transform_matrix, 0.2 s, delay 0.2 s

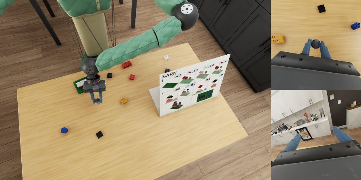R 688 -381 677, 99 15 -7, 14 -98 -14, 110. L 720 -157 74, 53 -16 -83, -29 -96 1, 30. Camera 1038 -110 857, -35 21 -91, 39 92 6
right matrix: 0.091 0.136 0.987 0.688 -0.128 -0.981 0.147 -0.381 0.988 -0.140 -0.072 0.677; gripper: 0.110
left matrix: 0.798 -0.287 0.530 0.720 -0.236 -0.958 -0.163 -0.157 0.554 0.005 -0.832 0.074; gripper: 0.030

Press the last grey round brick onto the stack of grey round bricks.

right matrix: 0.090 0.136 0.987 0.689 -0.127 -0.981 0.147 -0.381 0.988 -0.139 -0.071 0.677
left matrix: 0.834 -0.051 0.549 0.622 -0.041 -0.999 -0.030 -0.147 0.550 0.002 -0.835 0.091; gripper: 0.019
